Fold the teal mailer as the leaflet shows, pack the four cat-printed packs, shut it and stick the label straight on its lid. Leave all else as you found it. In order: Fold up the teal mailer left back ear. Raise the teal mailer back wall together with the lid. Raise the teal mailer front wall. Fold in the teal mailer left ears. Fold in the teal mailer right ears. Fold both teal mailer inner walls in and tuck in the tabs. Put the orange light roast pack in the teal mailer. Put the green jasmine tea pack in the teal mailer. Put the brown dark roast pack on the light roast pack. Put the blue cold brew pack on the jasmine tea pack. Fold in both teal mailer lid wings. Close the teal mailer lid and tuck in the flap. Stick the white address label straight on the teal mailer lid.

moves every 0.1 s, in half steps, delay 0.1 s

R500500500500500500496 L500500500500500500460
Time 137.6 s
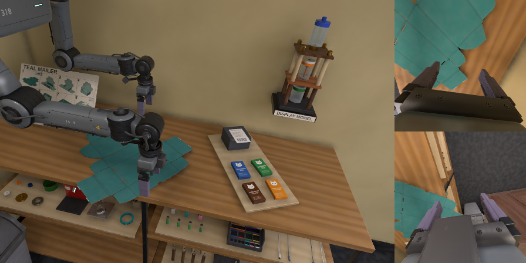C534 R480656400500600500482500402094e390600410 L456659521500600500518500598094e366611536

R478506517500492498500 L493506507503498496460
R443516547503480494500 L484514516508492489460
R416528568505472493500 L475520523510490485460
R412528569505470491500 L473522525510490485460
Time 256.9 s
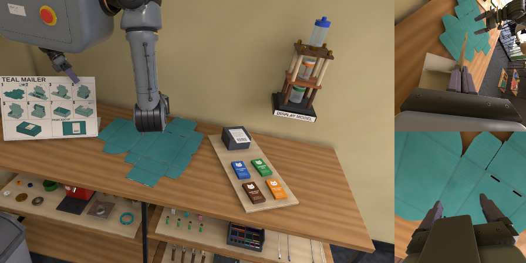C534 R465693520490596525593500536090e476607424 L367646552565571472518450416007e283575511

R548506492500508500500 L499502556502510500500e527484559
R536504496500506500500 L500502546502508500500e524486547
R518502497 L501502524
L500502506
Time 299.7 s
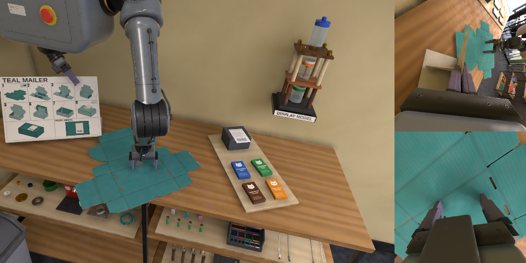C534 R462705470497598520599500516090e480590395 L368647548565572474525448418008e278559519

hold
hold
hold
hold
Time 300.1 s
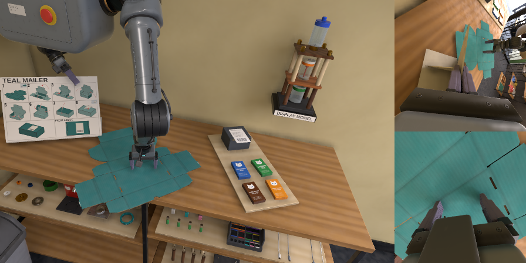C534 R462705470497598521599500516090e480590394 L368647548565571474524448418008e278559519

hold
hold
hold
hold
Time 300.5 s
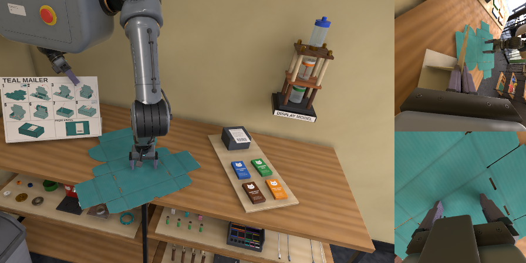C534 R462705470497598520599500516090e480590395 L368647547565571474524448418008e278559519

hold
hold
L498498502502500500500
hold
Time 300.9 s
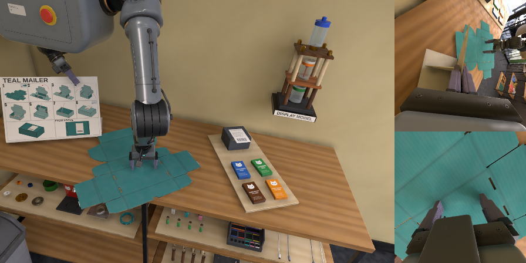C534 R462705470497598521599500516090e480590394 L368647547565571474524448418008e278559519

hold
hold
hold
hold
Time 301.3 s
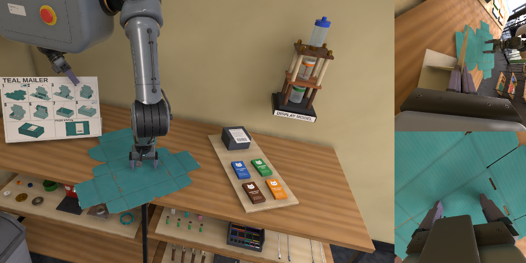C534 R462705470497598520599500516090e480590395 L368647547565571474525448418008e278559519

hold
hold
hold
L495494510500502496500
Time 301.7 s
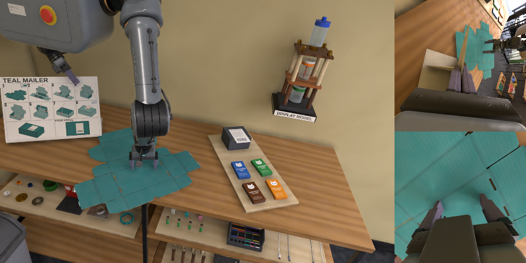C534 R462705470497598520599500516090e480590395 L368647547565571474525448418008e278559519

L491490520498504492500
L489490525496504492500
L491492528494502496500
L490494530492502496500
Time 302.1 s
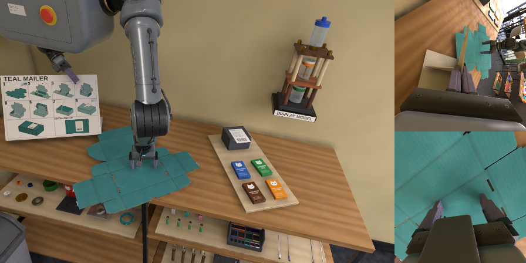C534 R462705470497598520599500516090e480590395 L366646551568567471521444420008e279560521

L490496530490502497500
L491494528490500497500
L491496526488500497500
L489498525488500497500
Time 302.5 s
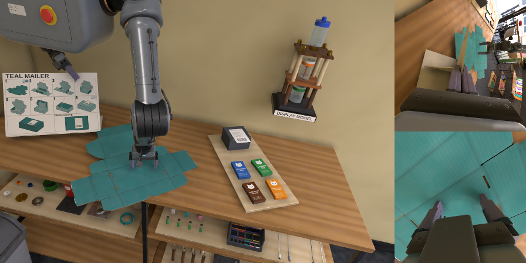C534 R462705470497598520599500516090e480590395 L365645557569564466519438424008e283562525

L491496524488500497500
L493496520490500497500
L493498516490500499500
hold
